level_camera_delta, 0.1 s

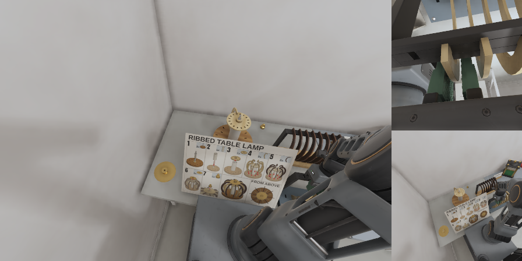R 430 559 164, -5 96 -27, 98 0 -18, 14. Base. Camera 737, 0 79 62, 100 0 0

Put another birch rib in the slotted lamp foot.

R500501500500500500486
